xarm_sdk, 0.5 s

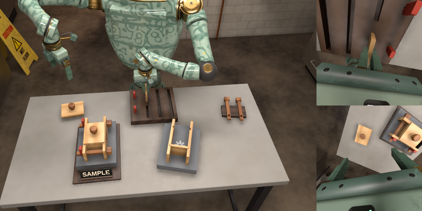R 481 -236 1169, 0 0 -100, 51 86 0, 110. L 284 72 932, 0 0 -100, 32 -95 0, 9. Base. Camera 1300 371 1968, -66 -15 -74, -23 97 0
right.set_servo_cartesian([481.1, -236.3, 1168.9, -179.9, 0.1, 149.5])
right.set_gripper_position(850)
left.set_servo_cartesian([284.1, 72.4, 931.8, 179.8, 0.2, 18.4])
left.set_gripper_position(68)
base.move(0.0, 0.0, 0.0)

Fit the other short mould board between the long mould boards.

right.set_servo_cartesian([481.1, -236.4, 1168.9, -179.9, 0.1, 149.5])
left.set_servo_cartesian([322.9, 111.5, 992.2, 179.8, 0.7, 31.2])
left.set_gripper_position(0)
base.move(-0.1, 0.0, 0.0)
